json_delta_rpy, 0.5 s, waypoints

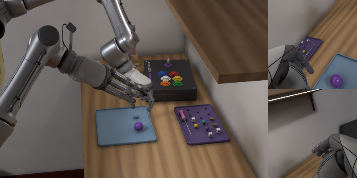R 534 -351 1123, 60 45 -66, 61 -79 2, 104, tips 9 -10 133, 25 112 135, 7 113 135, -11 113 131. L 618 -4 843, 0 0 -100, -92 38 0, 29, tips 13 -19 134, 16 -82 135, 7 -47 80, -11 -44 72. Base. Camera 488 -1433 1680, 6 88 -47, 100 -9 -2

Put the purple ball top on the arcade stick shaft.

{"right": {"position": {"x": 0.1, "y": -0.1, "z": -0.1}}, "left": {"position": {"x": -12.3, "y": -33.5, "z": -43.1}, "rotation": {"roll": -0.4, "pitch": 0.0, "yaw": 0.0}, "thumb": {"thumb_x": 0.3, "thumb_y": -1.0, "thumb_z": 0.0}, "index": {"index_x": 0.0, "index_y": 1.0, "index_z": 0.0}, "middle": {"middle_x": -0.8, "middle_y": 0.0, "middle_z": 0.2}, "ring": {"ring_x": 0.0, "ring_y": 0.0, "ring_z": 0.3}}, "base": {"forward": -0.1, "left": -0.1, "turn_left": 0.0}}
